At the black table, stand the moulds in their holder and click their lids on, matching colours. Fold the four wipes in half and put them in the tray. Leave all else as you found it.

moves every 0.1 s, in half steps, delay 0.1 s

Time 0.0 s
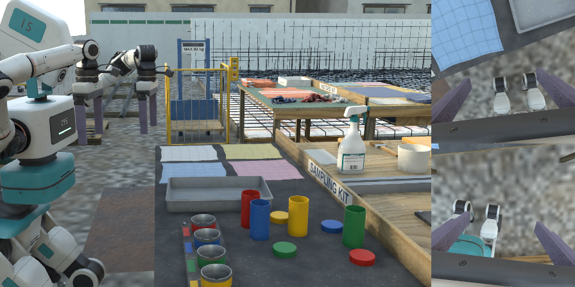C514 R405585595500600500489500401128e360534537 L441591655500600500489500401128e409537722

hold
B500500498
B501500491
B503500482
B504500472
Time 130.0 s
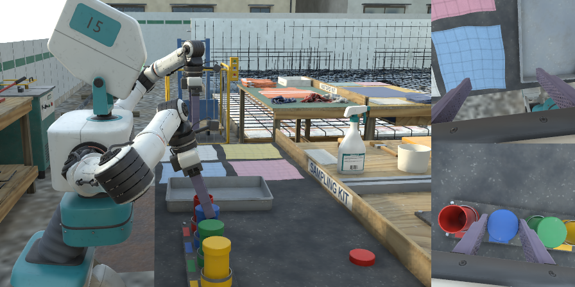C514 R497615522533594504512500401060e460566447 L482587654500600500512500401128e431552699

hold
R500500500
hold
hold
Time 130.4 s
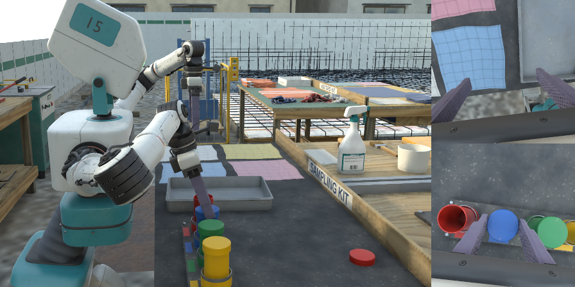C514 R497615522533594504512500401060e459567447 L482587654500600500512500401128e431552699

hold
hold
hold
R500500500500500500514
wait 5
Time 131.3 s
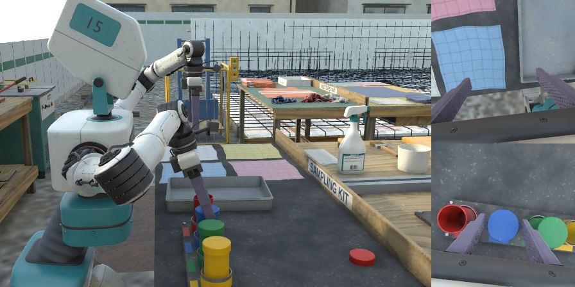C514 R497615522533594504512500401074e459567447 L482587654500600500512500401128e431552699

hold
hold
R502484502
R504470501
R508464500500498500500
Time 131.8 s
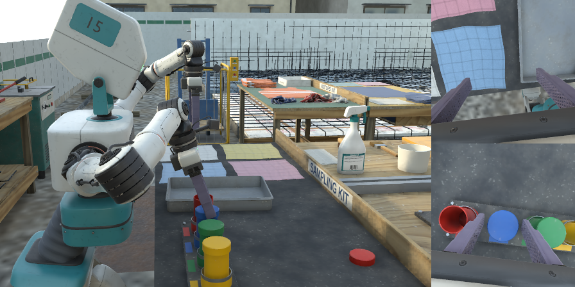C514 R498612522533594504512500401074e460566448 L482587654500600500512500401128e431552699

R516466501500498500503
R529476500
R542488498
R558496495
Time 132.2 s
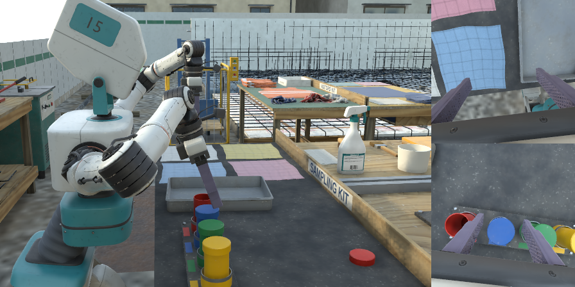C514 R504607522533594504513500401077e462564450 L482587654500600500512500401128e431552699

R570496492502500498500
R577496489e514498511
R581496488500500498503
R579498488
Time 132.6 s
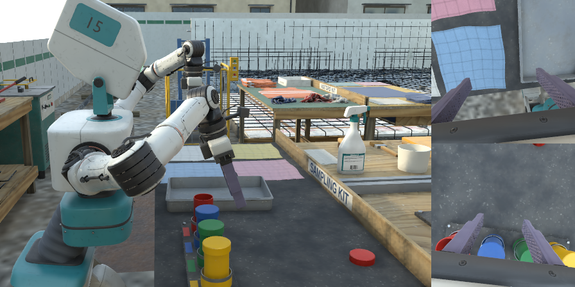C514 R518606520533594505513500401080e465564451 L482587654500600500512500401128e431552699

R573502490
R571502488501500496500
R569504486
R569506486
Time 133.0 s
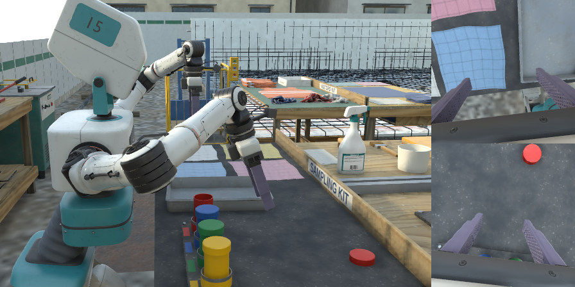C514 R536607517534594505513501401080e471565455 L482587654500600500512500401128e431552699

R571508486499502496500e520496518
R569510486
R568512484
R568516484
